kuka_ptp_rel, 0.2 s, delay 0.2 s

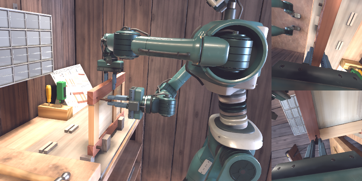R joints 39 -7 -90 94 -51 -97 -9, 429 123 1032, 100 -2 0, 0 -1 -100, 12. L joints 91 -3 -91 64 91 -90 -24, 495 -74 1035, 0 0 -100, 100 -2 0, 24. Torso joints 465. Base. Camera 191 906 1279, 18 -95 -24, -98 -20 5

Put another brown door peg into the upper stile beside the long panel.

R: PTP_REL {A1 0.63, A2 0.13, A3 0.92, A4 -0.64, A5 0.70, A6 1.11, A7 0.08}
R: GRIP(0.0)
L: PTP_REL {A1 -0.01, A2 -0.02, A3 0.00, A4 -0.05, A5 0.00, A6 0.00, A7 -0.03}
L: GRIP(0.3)
